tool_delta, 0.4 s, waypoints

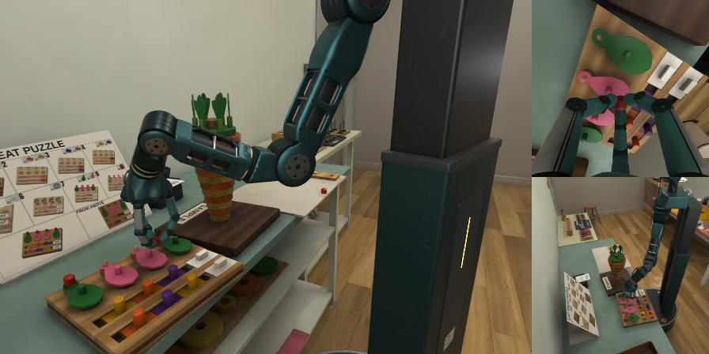R -248 331 630, 1 100 0, 79 -1 -61, 13, tips 0 -14 151, 12 7 151, -13 8 152. Base. Camera 1185, -1 30 95, 100 3 0

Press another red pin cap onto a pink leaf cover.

R427442502500499471499t500521487i472485479m529484477 B500500500
